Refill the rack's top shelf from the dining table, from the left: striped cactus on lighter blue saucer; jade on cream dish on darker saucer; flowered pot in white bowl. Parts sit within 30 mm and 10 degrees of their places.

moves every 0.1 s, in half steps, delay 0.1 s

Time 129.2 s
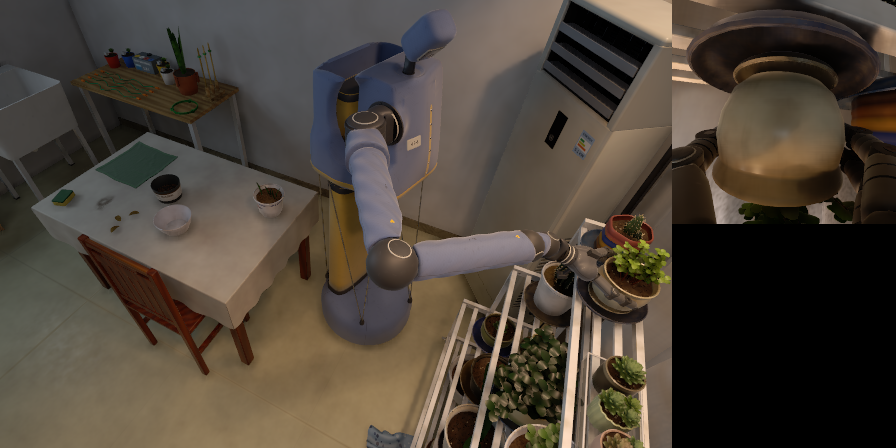C546 R712732415591534477525500597132t500419677i515574678m485573679e533674390

R499504504
hold
hold
hold
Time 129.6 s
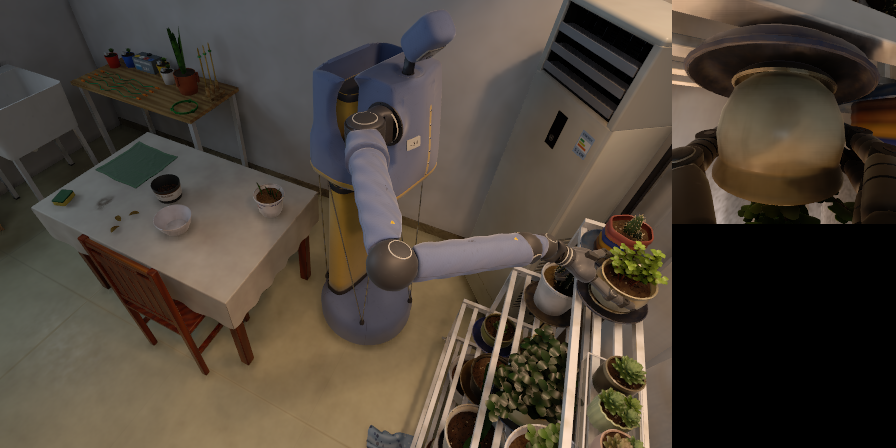C546 R712733416591534477525500597132t500419677i515574678m485573679e533675390

R501494503500500500500
hold
hold
R498494503
R499498504t500527504i500472502m500475501
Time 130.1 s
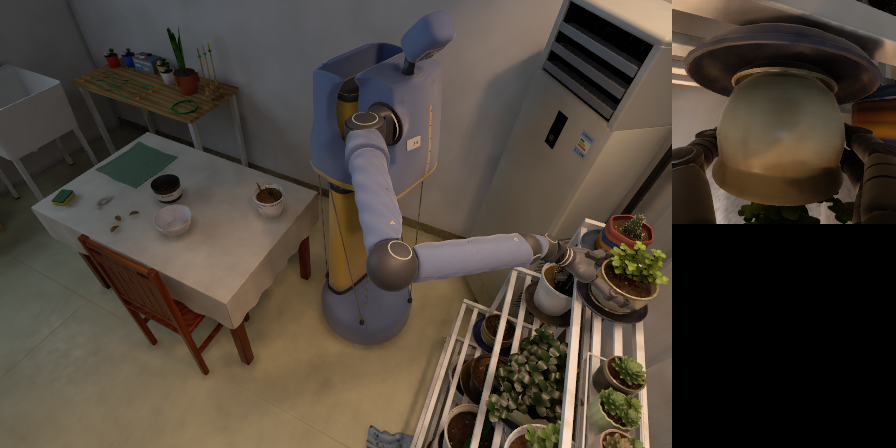C546 R712733416591533477525501597132t500419677i515574678m485573679e533676390

Rt500513503i500488502m500489502
Rt500499500i500501500m500501500
Rt500498500i500502500m500502500
Rt500497500i500503500m500503500
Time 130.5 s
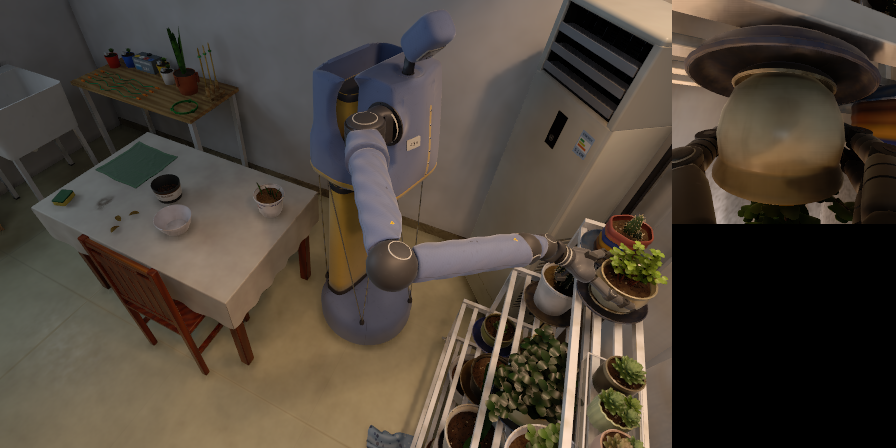C546 R712733416591533476525501597134t500418677i515575678m485574679e533676390

Rt500497500i500503500m500503500
Rt500496501i500510500m500510500
Rt500491499i500515499m500515499
Rt500494500i500512499m500513499
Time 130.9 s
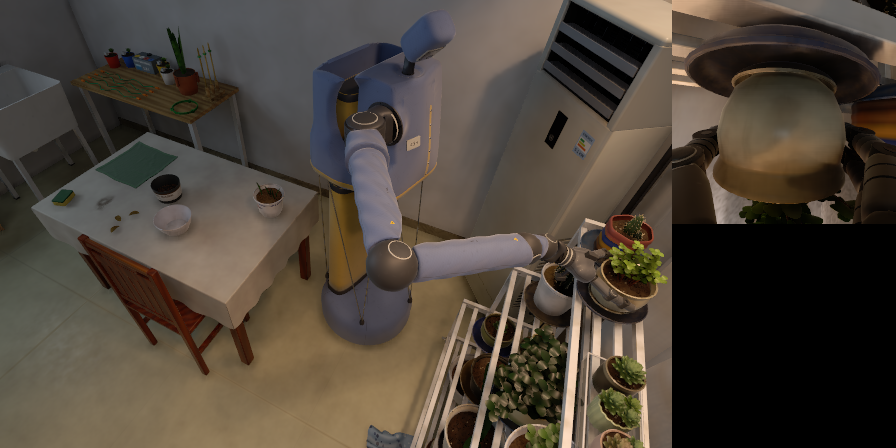C546 R712733416591533477525501597144t500414677i515580678m485579678e533676390

Rt500495499m500507499
hold
hold
hold
R487494506
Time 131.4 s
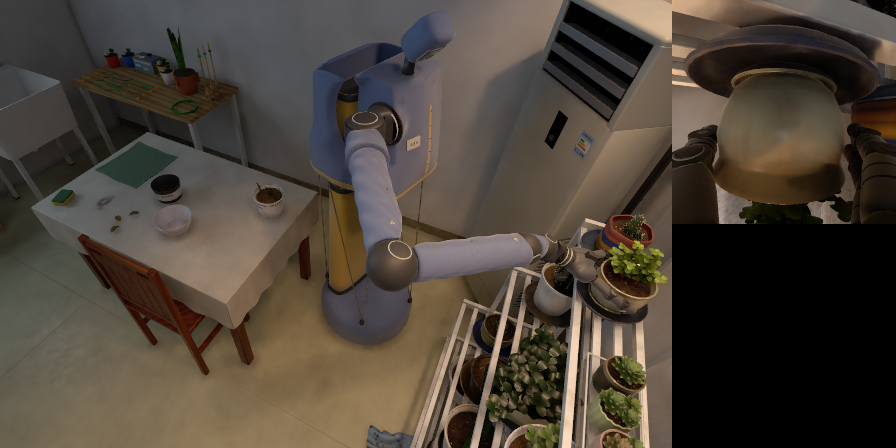C546 R712733416591534477525500597152t500406676i515593677m485592677e533676390

R469490511502500501500
R447480518
R431468521e437486501
R424456524500500507500e435460504
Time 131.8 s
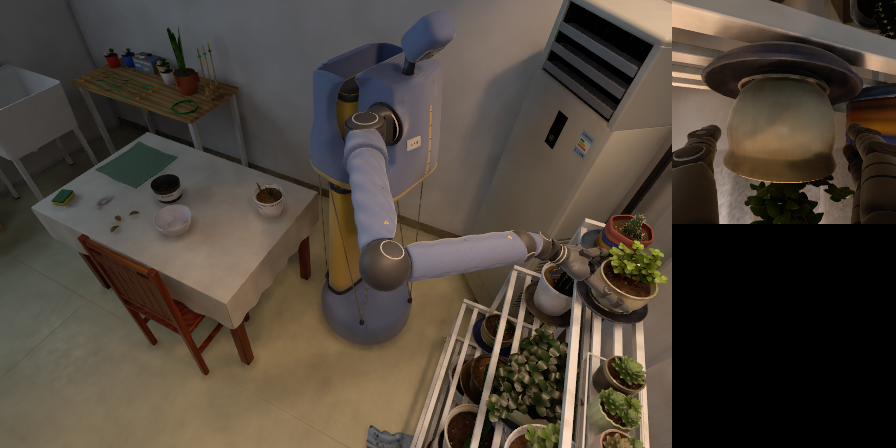C546 R706732417591534477525500597152t500406676i515592677m485592677e527675390

R427446526503500517500e447436508
R440442522507498526500e466420511
R452446518507500529500e484414513
R464454510507502526500
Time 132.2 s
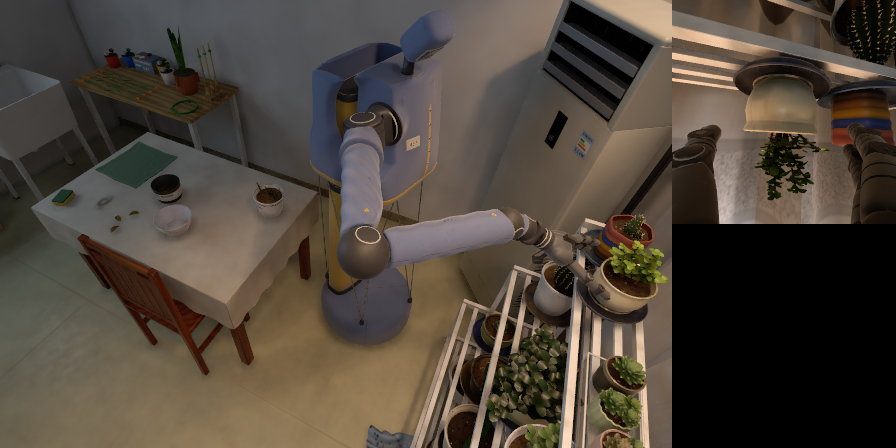C546 R690722422588543478524500597152t500406676i515592677m485592677e516663392

R476464508506500521500
R486478507503500514500
R494488506
hold
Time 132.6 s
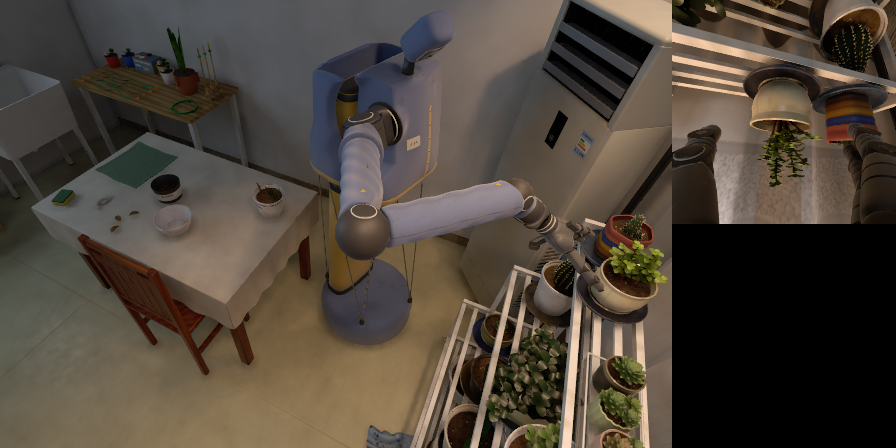C546 R684715423581555480524500597152t500406676i515592677m485592677e515651394

hold
hold
hold
hold
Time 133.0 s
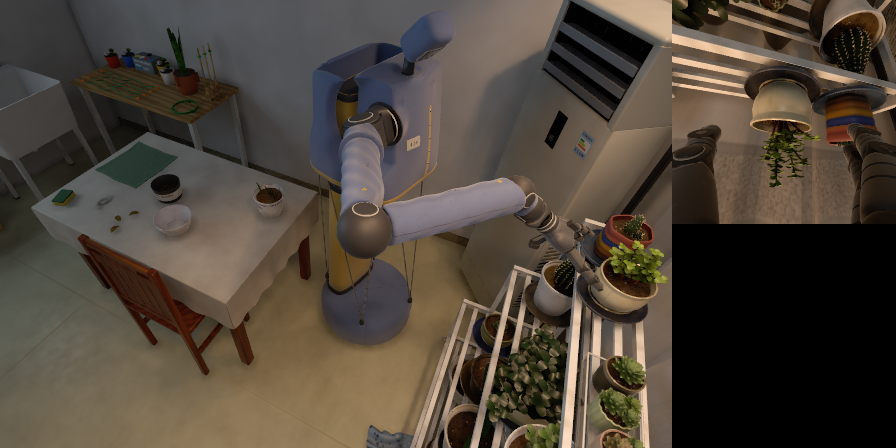C546 R684714423580556480525500597152t500406676i515592677m485592677e516650394

R503498507
hold
hold
hold
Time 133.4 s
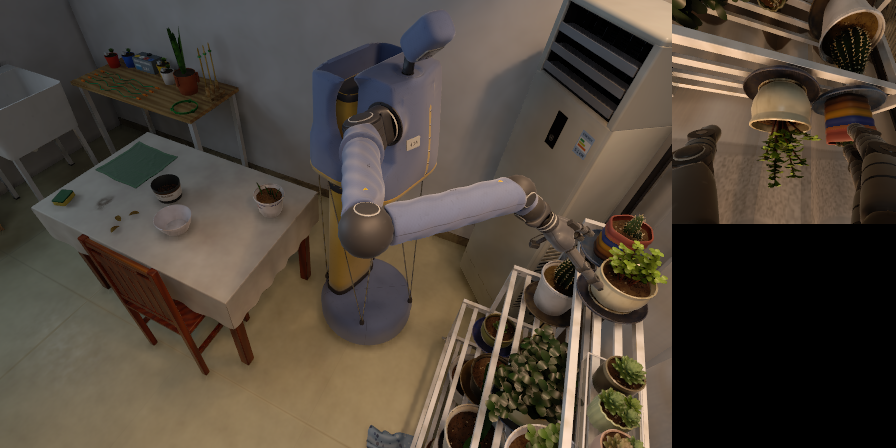C546 R684715423580556480525500597152t500406676i515592677m485592677e517650394

hold
B500500498
R499496504 B500500493
B500499486
B499499480
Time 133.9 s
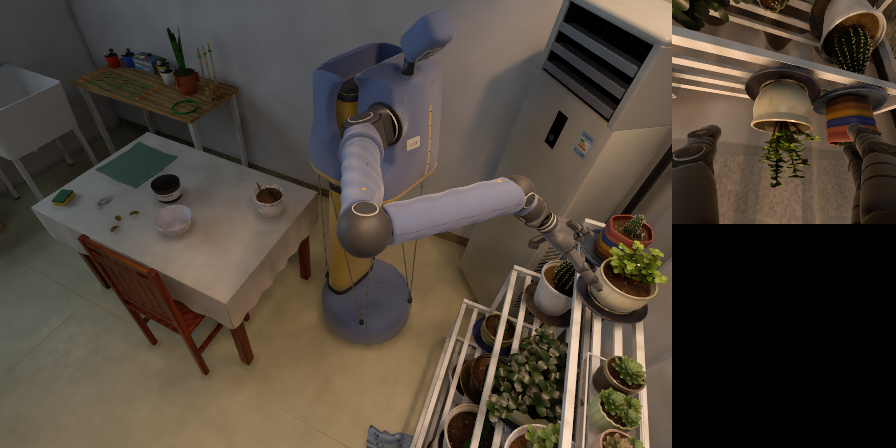C546 R683715422580556479526500597152t500406676i515592677m485592677e515650394

B499499474
B499499467
B499498461
B499498455
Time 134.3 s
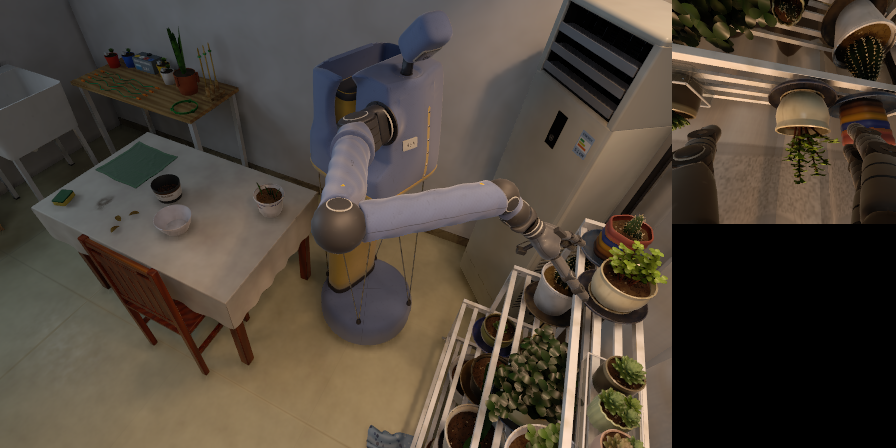C546 R669714413578556473533500594152t500406676i515592677m485592677e500650398

B499498449
B499498444
B499498439
B499498434
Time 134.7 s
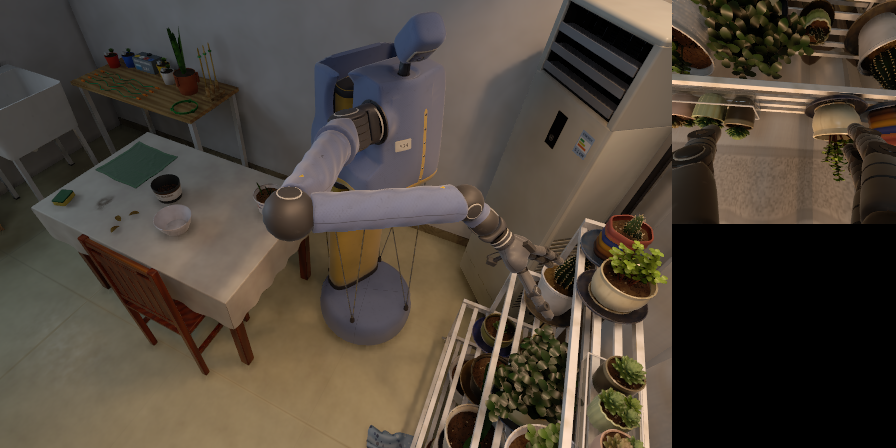C546 R642714397573556461547500589152t500406676i515592677m485592677e472650408

B498497431
B498497427
B498497423
B498497421
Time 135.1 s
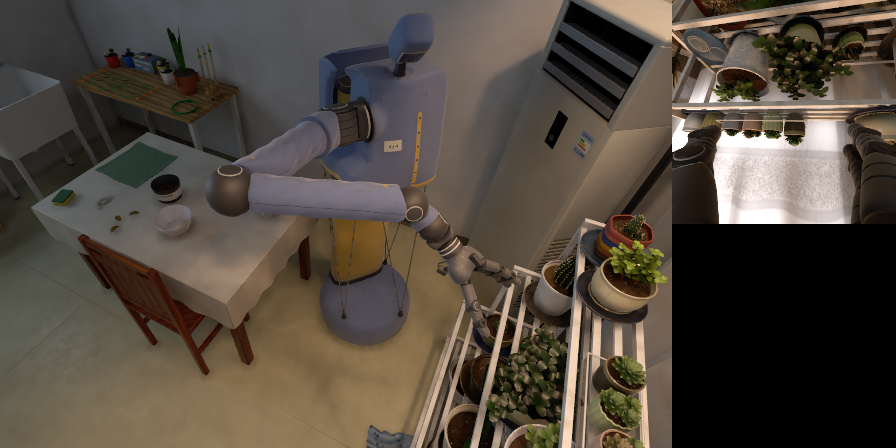C546 R600714383564556447564500577152t500406676i515592677m485592677e436650429

B498497419
B498497416
B498496415
B498496415
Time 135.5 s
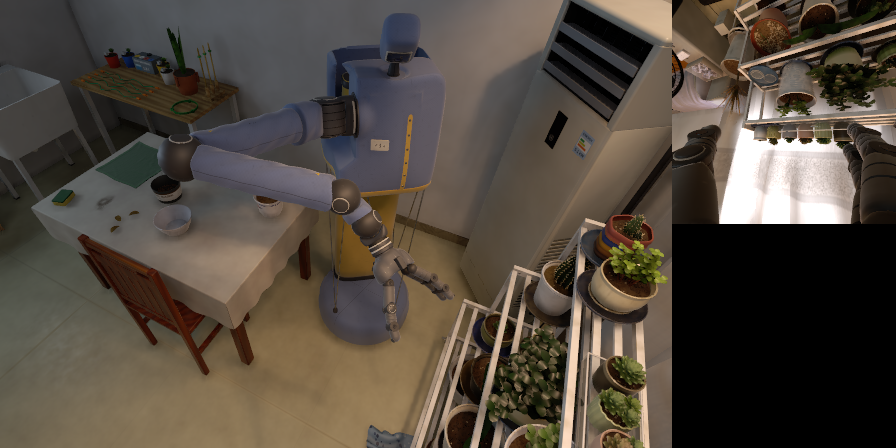C546 R548714378549556433580500559152t500406676i515592677m485592677e400650462

B498497415
B498497414
B498497415
B498497417
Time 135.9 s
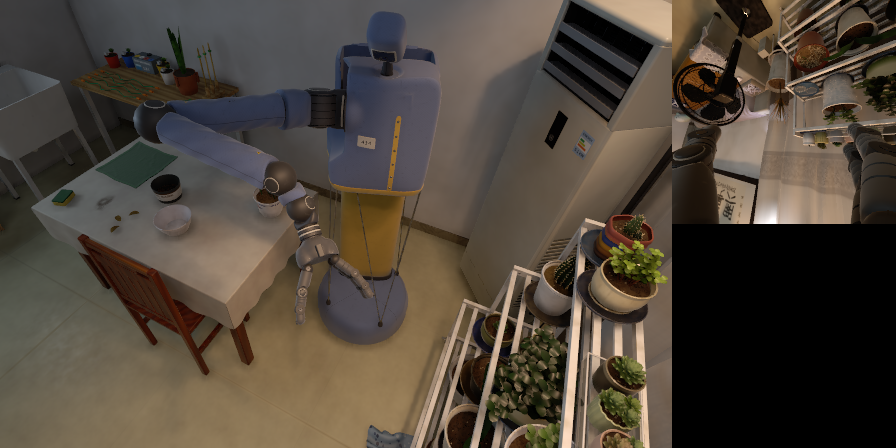C546 R494714386530556423593500537152t500406676i515592677m485592677e373650505

B498497419
B498496420
B498497423
B498497427
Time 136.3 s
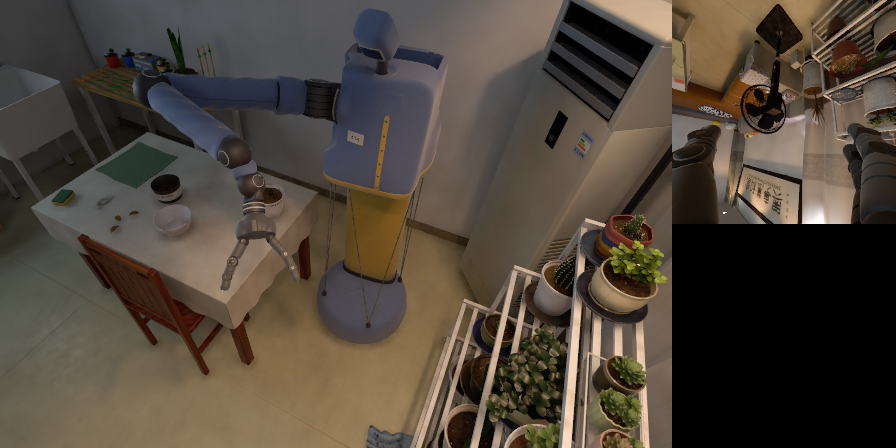C546 R446714407511556418599500513152t500406676i515592677m485592677e357650552

B498497431
B499497435
B499498439
B499498444
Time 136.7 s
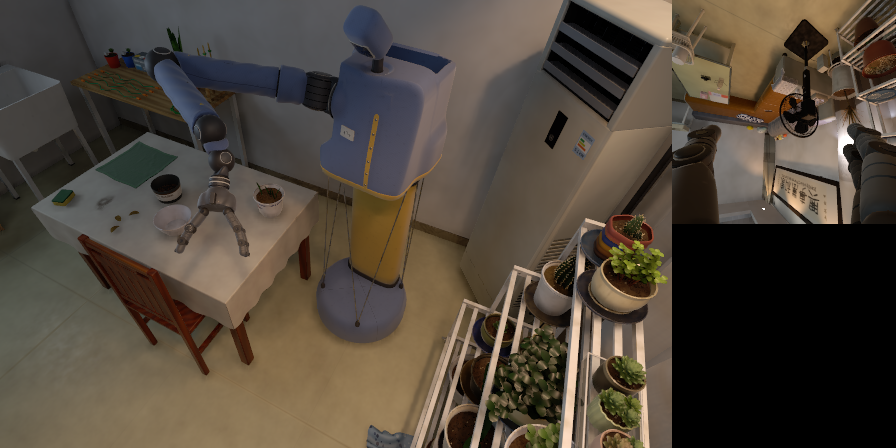C546 R410714434493556418600500492152t500406676i515592677m485592677e353650594

B498498450
B499498455
B499499461
B499499467
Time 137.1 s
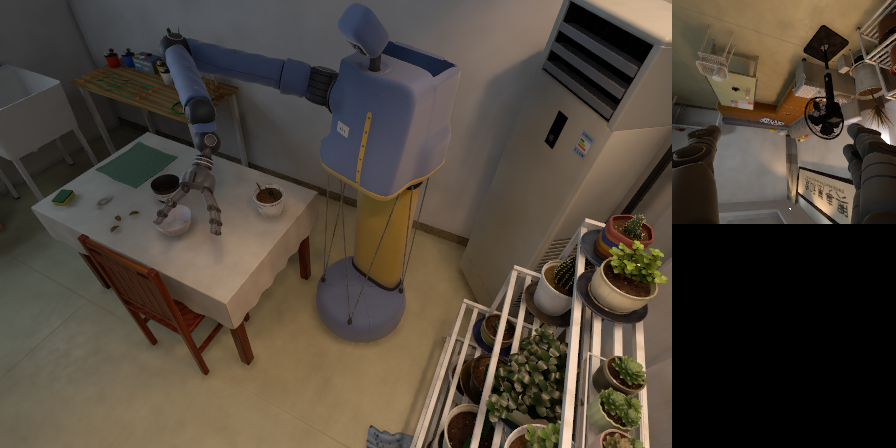C546 R388714458481556420597500477152t500406676i515592677m485592677e356650625

B499499474
B500499480
B500499486
B500500493
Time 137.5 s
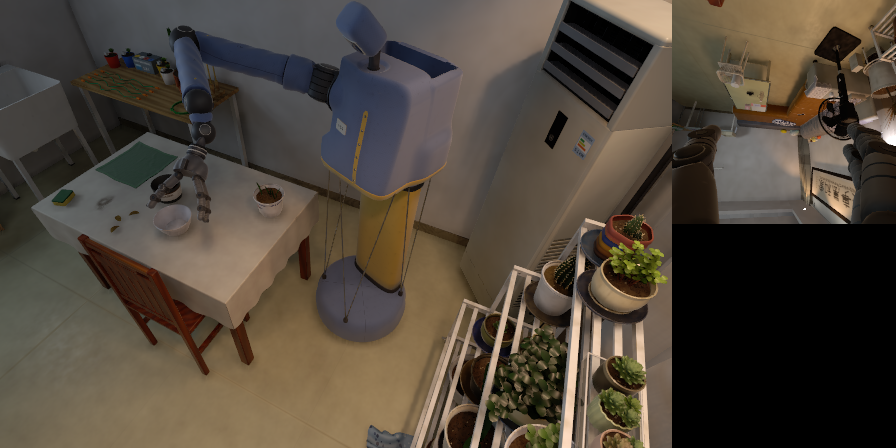C546 R377714472474556421595500469152t500406676i515592677m485592677e360650641

hold
hold
hold
hold
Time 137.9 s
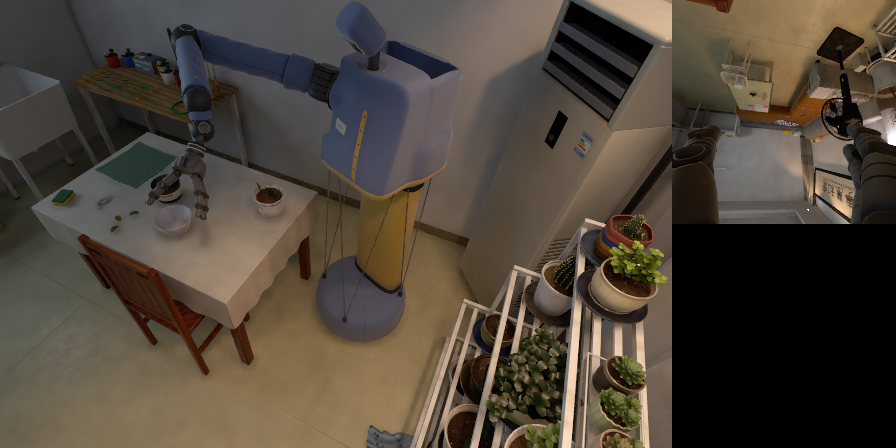C546 R376714474473556422595500468152t500406676i515592677m485592677e360650643

R503498504
R494510515503496502500t500492495i500508495m500508495
R484524530508492502500t500484489i500516489m500517489
R474540547512488502500t500482487i500518487m500518487
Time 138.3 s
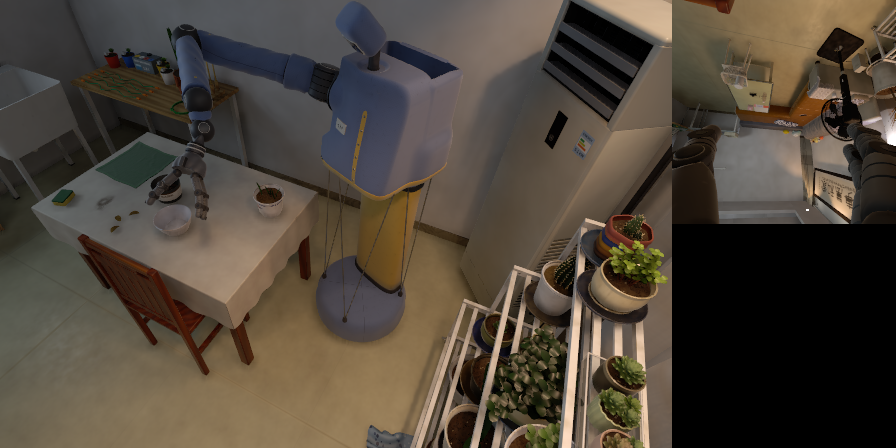C546 R375715475474557422595501468152t500405675i515593677m485593677e360651645

R464550560516484504500e509528567
R459558566519480503500e511528570
R457560570520480504500t500498498e512526564
R457564574522480505500e513526560
